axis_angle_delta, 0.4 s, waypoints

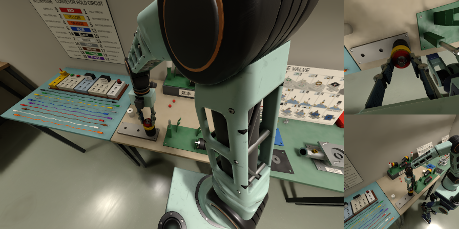R 288 344 156, -14 -1 -99, 1 -100 1, 45. Base. Camera -8 151 656, 58 13 -80, 21 -98 0

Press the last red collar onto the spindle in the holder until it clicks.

position: 0.0 0.0 -0.1; rotation: -0.46 -0.60 0.65 0.2; gripper: 8.4
base: 0.0 0.0 0.0
